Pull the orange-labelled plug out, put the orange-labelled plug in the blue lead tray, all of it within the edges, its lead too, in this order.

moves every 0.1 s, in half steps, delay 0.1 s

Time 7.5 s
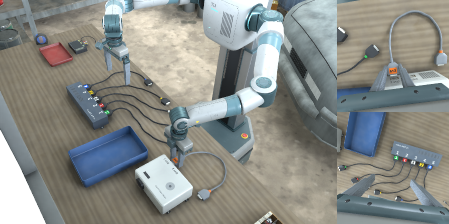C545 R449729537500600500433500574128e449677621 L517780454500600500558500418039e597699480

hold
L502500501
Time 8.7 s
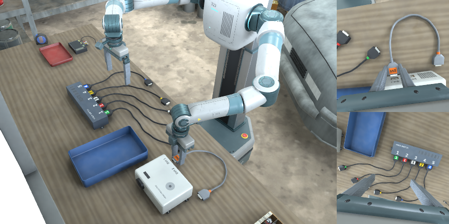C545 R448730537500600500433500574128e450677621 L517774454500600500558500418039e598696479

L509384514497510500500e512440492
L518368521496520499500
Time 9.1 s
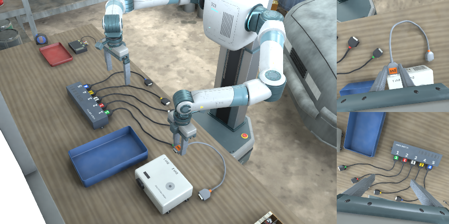C545 R448730537500600500433500574128e450678621 L519756456499600498551498414039e603687478

L540378546492546501500
L543386548492548501500
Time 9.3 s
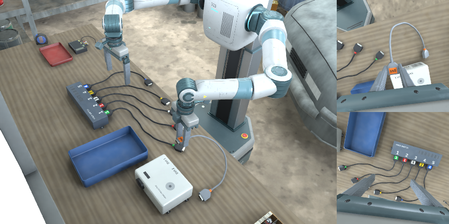C545 R448730537500600500433500574128e450678621 L521747460499600495540496409039e607682477

L543390548491548498500
L543392551491550498500e541448499
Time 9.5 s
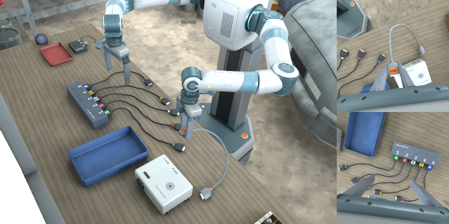C545 R448730537500600500433500574128e450678621 L525739463497600493529494404039e611679476

L542392550490550499500
L543392551490550499500
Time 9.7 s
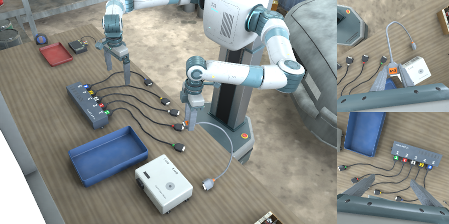C545 R448730537500600500433500574128e450678621 L527733466497600491519492402039e613677476

L542392550490550499500
L542394550490550499500
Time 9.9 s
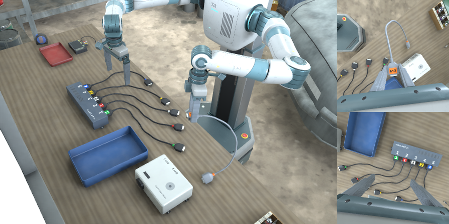C545 R448730537500600500433500574128e450678621 L530724469495599489506489401039e617673476

L537398549491550498500
L533402545491550498500
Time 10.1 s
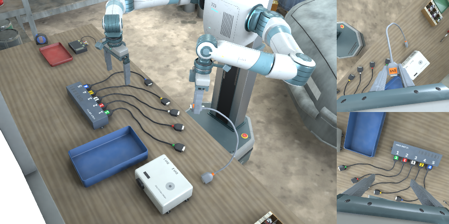C545 R448730537500600500433500574128e450678621 L534715474493599486489486402039e621668477

L525408541491548498500
L519414536489550498500e512454508
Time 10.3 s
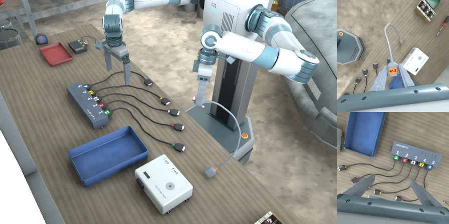C545 R448730537500600500433500574128e450678621 L536709476492599486480484403039e622666477

L512420532489550498500e509444511
L505428528490550496500e505442512
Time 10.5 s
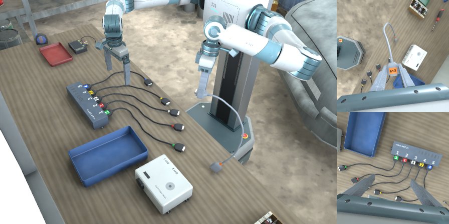C545 R448730537500600500433500574128e450678621 L537703478491598484467482407039e623664477

L497434524490550496500
L493442520490548496500
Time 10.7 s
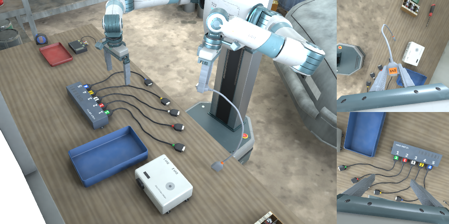C545 R448730537500600500433500574128e450677621 L537696481489598483452479415039e624657479

L486446517490550496500
L481452513494550498500
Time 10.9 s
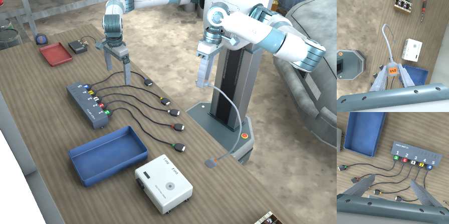C545 R448730537500600500433500574128e450678621 L536692482487597482442478422039e624655479

L475458510495550496500
L469464505495550496500
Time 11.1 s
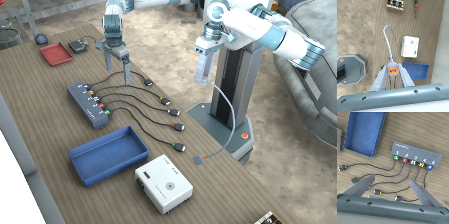C545 R448730537500600500433500574128e450678621 L535689482486597483431478431039e622654480

L463470502494550495500
L457476500494550495500
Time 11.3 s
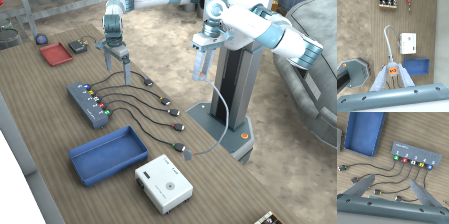C545 R448730537500600500433500574128e450678621 L532687482485597483423478441039e620653480

L453482496492550493500
L448486492492550493500e454492507
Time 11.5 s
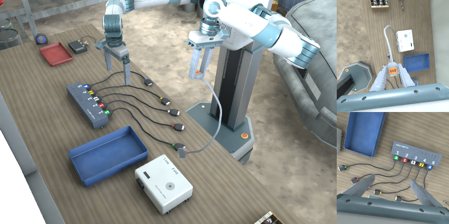C545 R448730537500600500433500574128e450677621 L529685482484598484415479452039e617652480

L444490488491550495500
L440494487493550496500
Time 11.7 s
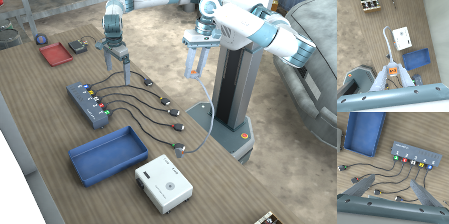C545 R448730537500600500433500574128e450678621 L526685481484598485410479461039e615652481

L437498484494550495500
L434502482492550493500
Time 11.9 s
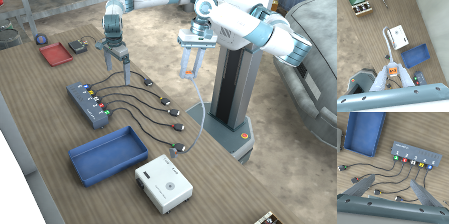C545 R448730537500600500433500574128e450678621 L521685480484598485406480473039e611651481

L432504480492550493500
L431504479492548493500
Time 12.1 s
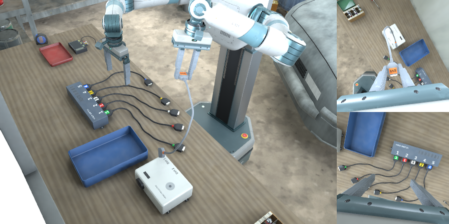C545 R448730537500600500433500574128e450677621 L515685478484598486402482490039e604652482

L431504479492548493500
L431506479492550493500
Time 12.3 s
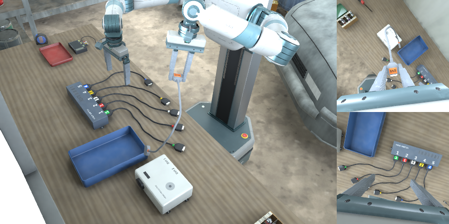C545 R448730537500600500433500574128e450677621 L509686476484598487401484503039e599652483

L431506479491550495500
L431506479491550495500
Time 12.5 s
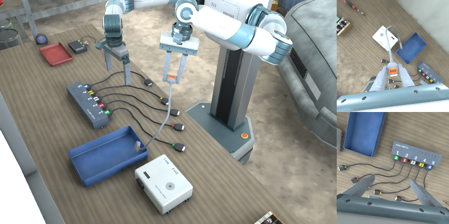C545 R448730537500600500433500574128e450677621 L505686475484598488402486513039e596652484

L431504479492550493500e426496531
L431504479492550493500
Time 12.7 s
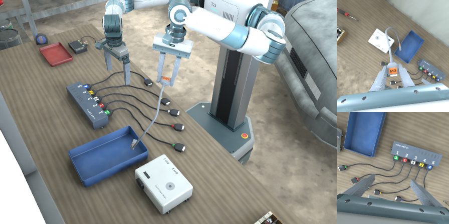C545 R448730537500600500433500574128e450677621 L499687472485598488405488529039e588652487

L431504479492550493500
L431504479493550496500
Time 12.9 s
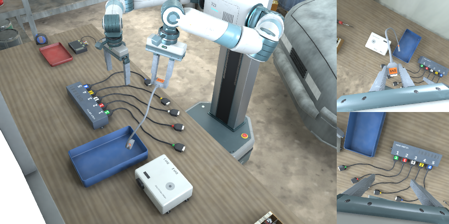C545 R448730537500600500433500574128e450677621 L493687470485598489409491542039e582651489

L431506479493548496500
L433506479494548495500
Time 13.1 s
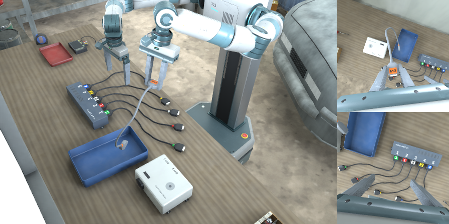C545 R448730537500600500433500574128e450677621 L489688469485598490414492550039e579651491

L439504481492544493500
L447504485493538496500
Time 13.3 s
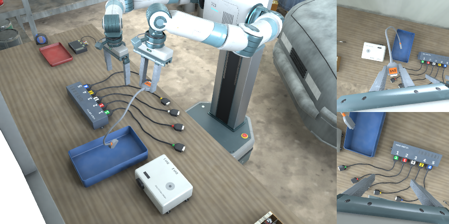C545 R448730537500600500433500574128e450677621 L483689467486599491423495563039e570651496

L460502489493530496500
L473500492496522499500
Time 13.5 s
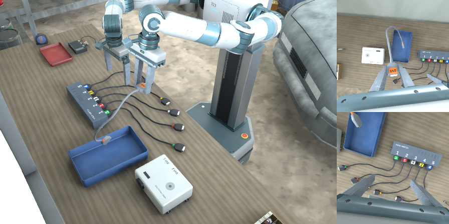C545 R448730537500600500433500574128e450677621 L479689466486599490429497570039e564651500

L483498495496514499500
L493498499
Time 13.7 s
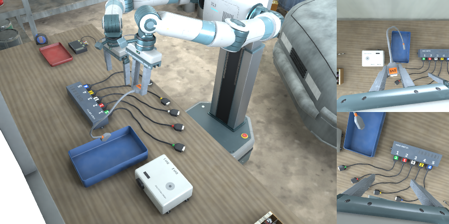C545 R448730537500600500433500574128e450677621 L477689465486599490432498574039e561651502

hold
hold
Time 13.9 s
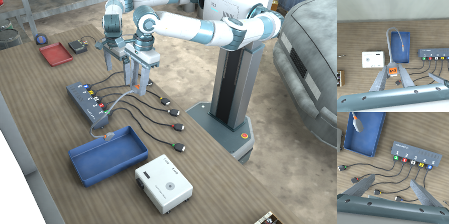C545 R448730537500600500433500574128e450677621 L476689465487599490433499574039e560651503

hold
L503498503502500501500
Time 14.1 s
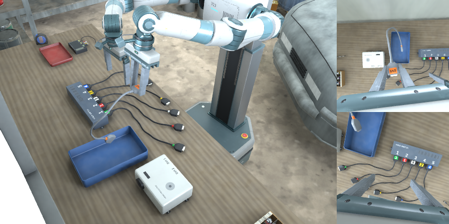C545 R448730537500600500433500574128e450677621 L476689465487599489433499574039e560651503

hold
hold
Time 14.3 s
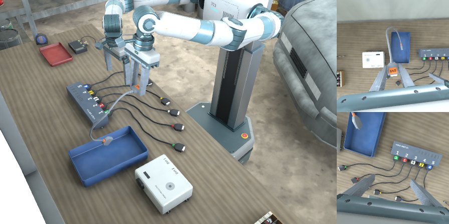C545 R448730537500600500433500574128e450677621 L476689464486599490433498574039e560651503

L503500505
R503496503e504508493 L503508505e489510509
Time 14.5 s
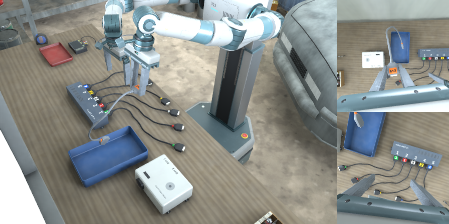C545 R448730537500600500433500574128e450677621 L476689465486599490433498574039e560651503

Re505512491 L505518504e489520509
Re505516491 L503530503e488532511
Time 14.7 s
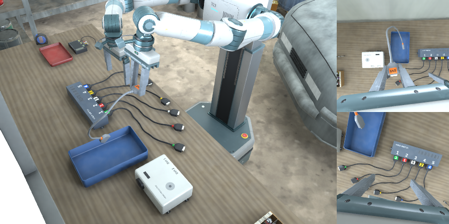C545 R448730537500600500433500574128e450678621 L476691465486599490433498574039e560652503

R502496501e506518490 L503538503e488542511
Re509522489 L503544503e488550508
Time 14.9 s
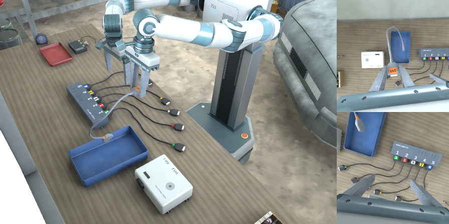C545 R448729537500600500433500574128e450679621 L476693465486599490433498574039e560654503

Re511524488 L503550503e489556506
Re511524488 L505550504e489556506
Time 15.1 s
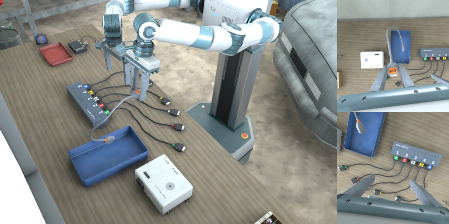C545 R448730537500600500433500574128e450681621 L476697465486599490433498574039e560658503

Re511524488 L505550504e489556509
Re511524488 L505544504e489550509
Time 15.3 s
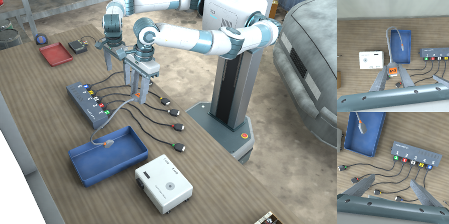C545 R448730537500600500433500574128e451681620 L476700465486599490433498574039e560660503

R502498501e509520489 L503536503e489542509
R502500501e508516491 L502526504e488534508
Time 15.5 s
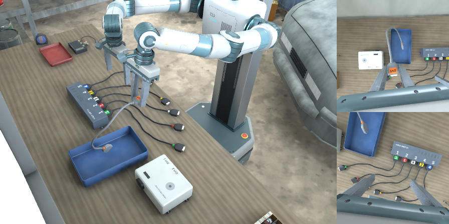C545 R448729537500600500433500574128e451683620 L476704465486599490433498574039e560664503

L502516504e491524508
R502500504
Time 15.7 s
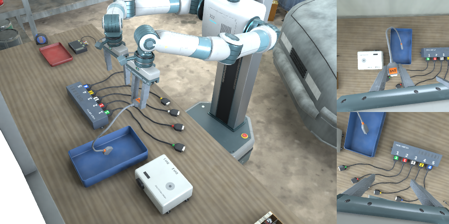C545 R448730537500600500433500574128e452685619 L476706465486599490433498574039e560667503

hold
hold
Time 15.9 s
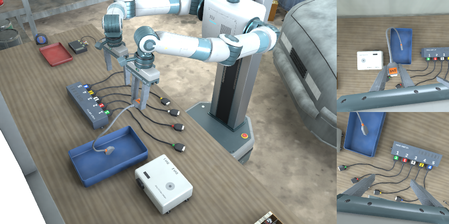C545 R448730537500600500433500574128e452685619 L476707465486599490433498574039e560668504

hold
L503508503
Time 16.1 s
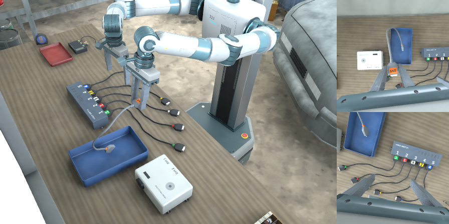C545 R448730537500600500433500574128e452685619 L476707465486599490433498574039e560668504

L500522503
L496548505
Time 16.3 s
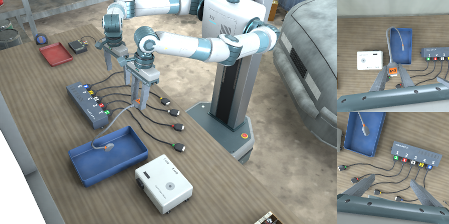C545 R448730537500600500433500574128e452685619 L476708465486599490433498574039e560669503

L492574506
L488602505500500500500
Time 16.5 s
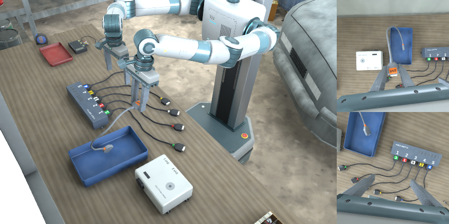C545 R448730537500600500433500574128e452685619 L476712465486599490433498574039e561671502

L483624507
L481638507503500500500e488578487
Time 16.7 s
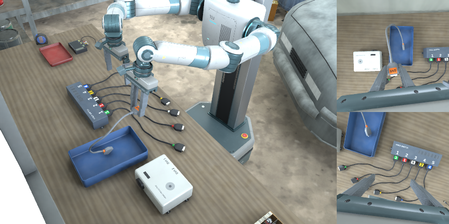C545 R448730537500600500433500574128e452685619 L474721465487599490433499574039e561677499

L479642508e483578493
L481644507501500498500e479576500
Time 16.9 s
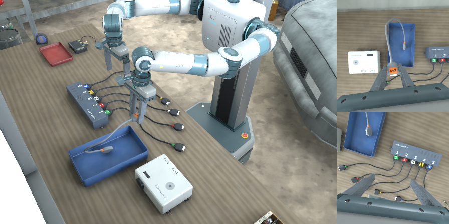C545 R448730537500600500433500574128e452685619 L472732465487599491433498574039e561682498

L481644507
L481644507501502498500
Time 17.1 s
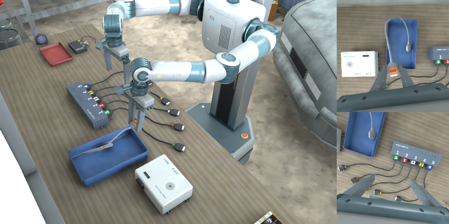C545 R448730537500600500433500574128e452685619 L471743466488599491433498574039e560688498

L482640508
L483626507
